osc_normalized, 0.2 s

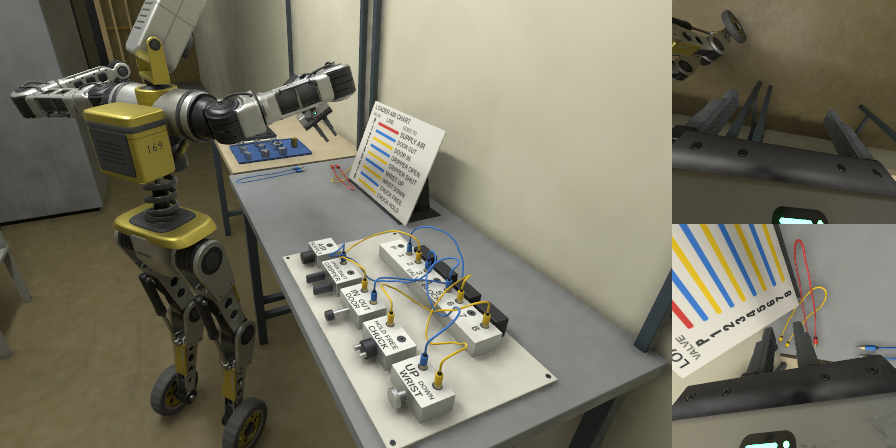R 522 -245 1071, 42 -37 -82, -55 62 -56, 24. L 260 440 1067, 0 0 -100, 64 77 0, 110. Base. Camera -697 -914 1491, 77 41 -49, 47 -88 0

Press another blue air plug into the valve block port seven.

[0.030, 0.106, -0.030, -0.114, 0.040, 0.197, 0.56, 0.000, 0.000, 0.000, 0.000, 0.000, 0.000, -1.00, 0.000, 0.000, 0.000]
